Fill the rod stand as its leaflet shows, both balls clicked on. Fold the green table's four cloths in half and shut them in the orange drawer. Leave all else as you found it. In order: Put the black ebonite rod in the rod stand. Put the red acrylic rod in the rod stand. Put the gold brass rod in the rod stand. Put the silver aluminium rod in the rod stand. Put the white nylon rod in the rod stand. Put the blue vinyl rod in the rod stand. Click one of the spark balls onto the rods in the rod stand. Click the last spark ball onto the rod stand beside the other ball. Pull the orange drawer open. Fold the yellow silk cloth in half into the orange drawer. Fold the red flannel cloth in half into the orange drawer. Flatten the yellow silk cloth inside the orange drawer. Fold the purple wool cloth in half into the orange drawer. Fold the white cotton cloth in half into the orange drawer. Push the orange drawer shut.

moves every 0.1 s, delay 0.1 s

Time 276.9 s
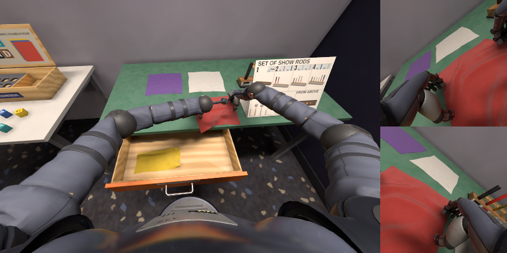C554 R564635388497600501488498599055t515513624i521582625m504582625r488583621l473585609e611578295 L513636374501600509522509403061t515490624i521414625m504413625r488414622l473412609e445580310 E497554

R501500499500498500500 L501500502498500500500t501487499i500508500m500506499
L502499502498501500500t500498500i500503500m500504500
R501501499500498500500 L501499502498501499500
L501499502498501499500
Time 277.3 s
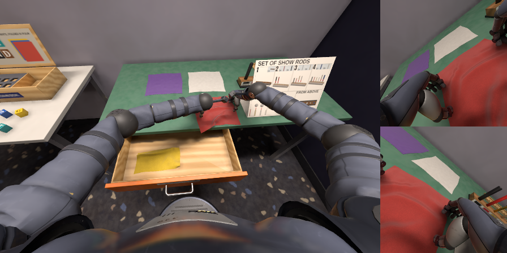C554 R564635388497600501486498599056t515512624i521582625m504582625r488583621l473585609e611578295 L514636375501600506521505402052t515485624i521419625m504418625r488416622l473415609e446580310 E497554

R501500499500499500500 L501500502498501500500
R501500499500498500500 L502500502498501500500
hold
L501499500
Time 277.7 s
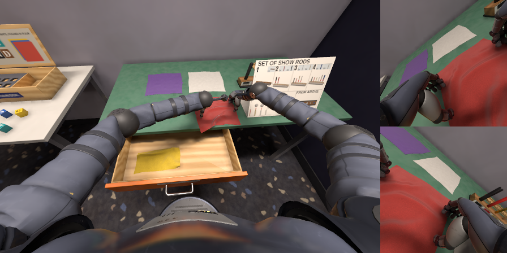C554 R565636387497600501483498599056t515512624i521582625m504582625r488583621l473585609e612578294 L514636376502600503520502402056t515488624i521418625m504418625r488417622l473415609e447579310 E497554

hold
hold
hold
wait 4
R500503499 L500504499
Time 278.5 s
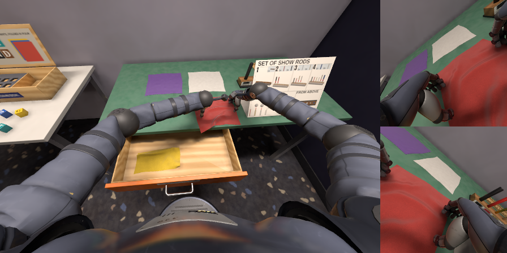C554 R565636387497600501483498599056t515512624i521582625m504582625r488583621l473585609e612578294 L514636376502600503520502402056t515489624i521418625m504418625r488417622l473415609e447579310 E497554

R500507499 L500507499
R500509500 L500509500
R500509500 L500508501
R500509500 L500509500
